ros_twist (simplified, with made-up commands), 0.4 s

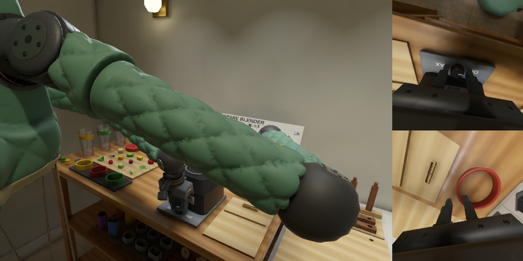R 530 -710 66, 0 0 -100, 90 43 0, 26. L 335 -428 34, 20 -6 -98, 30 95 0, 40. Base. Camera -314 -654 524, 93 25 -28, 27 -96 3

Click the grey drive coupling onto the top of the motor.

right_twist: {linear: {x: 0.000, y: 0.000, z: 0.000}, angular: {x: 0.00, y: 0.00, z: 0.00}}
right_gripper: {position: 0.026}
left_twist: {linear: {x: 0.000, y: 0.006, z: 0.045}, angular: {x: 0.00, y: 0.00, z: 0.00}}
left_gripper: {position: 0.040}
cmd_vel: {linear: {x: 0.000, y: 0.000}, angular: {z: 0.000}}
